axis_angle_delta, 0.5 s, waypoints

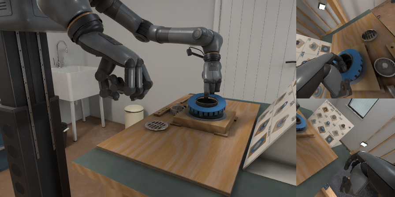R 482 -203 204, 1 0 -100, 99 16 1, 9, tips 17 29 107, 25 64 109, 6 44 75, -13 40 67. L 568 295 106, -3 25 -97, -30 92 25, 12, tips 18 -25 108, 25 -62 109, 6 -45 64, -14 -42 56. Base. Camera 690 -535 319, -41 87 -27, 91 42 0

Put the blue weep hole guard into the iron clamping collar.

right position: 0.0 0.0 0.0; gripper: 0.9; thumb: 0.0 0.0 0.0; index: 0.0 0.0 0.0; middle: 0.0 0.0 0.0; ring: 0.0 0.0 0.0
left position: 0.0 0.0 -0.6; rotation: 1.00 -0.02 0.01 0.9; gripper: 0.0; thumb: 0.0 -0.2 -0.2; index: 0.0 0.5 -0.3; middle: 0.0 0.0 0.0; ring: 0.0 0.0 0.0
base: 0.0 0.0 0.0
